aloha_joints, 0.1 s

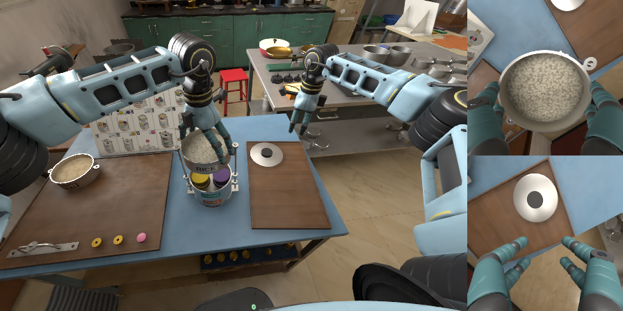R joints 99 52 -99 69 -84 89 -125, 564 -373 174, 0 0 -100, 79 -62 0, 49, tips 19 -32 131, 19 33 131, -19 32 131, -19 -32 131. L joints 102 5 -91 72 -79 94 -74, 486 -38 237, 0 0 -100, -78 -62 0, 112, tips 19 71 128, 19 -73 127, -19 -72 127, -19 72 127. Torso joints 663. Base. Head -15 48. Camera 131 -22 581, 64 -17 -75, -26 -97 0
[1.786, 0.083, -1.580, 1.249, -1.373, 1.648, -1.299, 1.00, 0.019, 0.071, 0.128, 0.019, -0.073, 0.127, -0.019, -0.072, 0.127, -0.019, 0.072, 0.127, 1.726, 0.902, -1.737, 1.204, -1.466, 1.560, -2.183, 0.44, 0.019, -0.032, 0.131, 0.019, 0.033, 0.131, -0.019, 0.032, 0.131, -0.019, -0.032, 0.131, 0.663, 0.000, 0.000, 0.000, -0.258, 0.839]

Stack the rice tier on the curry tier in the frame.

[1.745, 0.093, -1.608, 1.277, -1.402, 1.602, -1.288, 1.00, 0.018, 0.042, 0.135, 0.020, -0.027, 0.134, -0.018, -0.027, 0.134, -0.018, 0.028, 0.134, 1.725, 0.901, -1.737, 1.204, -1.466, 1.560, -2.183, 0.44, 0.019, -0.032, 0.131, 0.019, 0.032, 0.131, -0.019, 0.032, 0.131, -0.019, -0.032, 0.131, 0.663, 0.000, 0.000, 0.000, -0.258, 0.839]
